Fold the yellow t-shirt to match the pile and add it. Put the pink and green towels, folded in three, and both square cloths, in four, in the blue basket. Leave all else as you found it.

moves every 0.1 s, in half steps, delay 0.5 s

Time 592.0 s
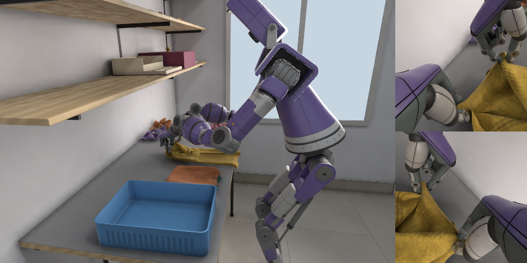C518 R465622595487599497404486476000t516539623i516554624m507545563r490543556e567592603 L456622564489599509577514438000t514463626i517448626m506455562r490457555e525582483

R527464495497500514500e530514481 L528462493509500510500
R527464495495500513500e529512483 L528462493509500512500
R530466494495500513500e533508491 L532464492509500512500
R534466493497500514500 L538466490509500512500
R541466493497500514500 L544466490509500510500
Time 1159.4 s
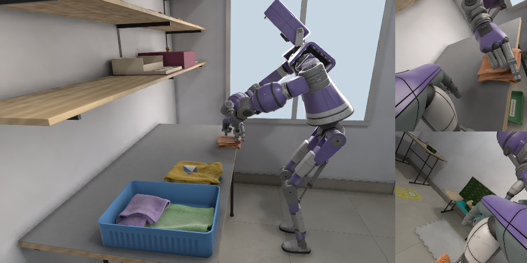C518 R556620594509594467525466409051t515502625i515592626m507543574r490540566e595569679 L538604558493599512551514415040t515491624i514416625m506457574r490460566e611527504

R478472562519524500500t500504500i500496500m499500500r499500500
R472476573519524500500t500499500i500501500m500500501r500500501
R467476580519524500500t500504500i500495500r500500499e498460559
R467478580519524500500t500500499i500500499r500500501e498458554
R470480572519524500500t500502500i500498500r500500501
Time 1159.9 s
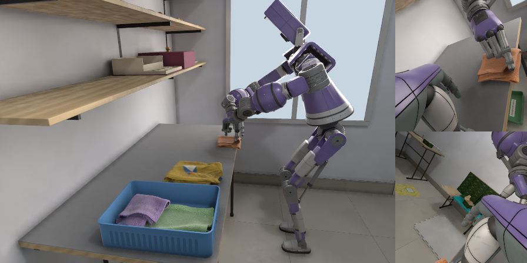C518 R554613599506596473516473405044t515506625i515587626m507543573r490540565e594565690 L538604558493599512551514415040t515491624i514416625m506457574r490460566e611527504

R476484561519524500500t500510499i500491499m500500498r500500498
R481486548517522500500t500501500i500499500m500500501r501500500
R488494528511514500500
Rr500500501
hold
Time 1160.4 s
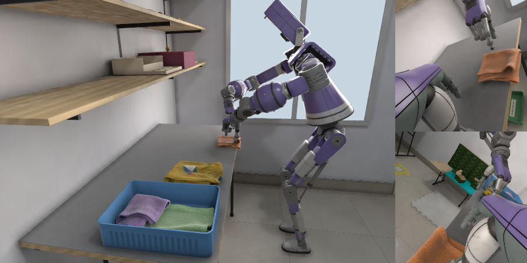C518 R546607619501599490494490401040t515508624i515585625m507543574r490540566e593556704 L538604558493599512551514415040t515491624i514416625m506457574r490460566e611527504

hold
R500512489t500503500i500498500
R497526480t500505500i500495500m500500499
R494536470t500503500i500498500
R491538467500502500500t500504500i500495500
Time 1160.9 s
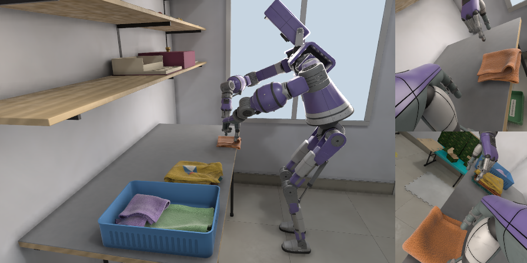C518 R543605628500600500481500402039t515510624i515584625m507543575r490540566e593552708 L538604558493599512551514415040t515491624i514416625m506457574r490460566e611527504

R491542465t500504500i500495500
R492544468
R492542469t500504500i500495500m500500501
R495542473502502501500t500504500i500495500
R495536479t500504500i500495500
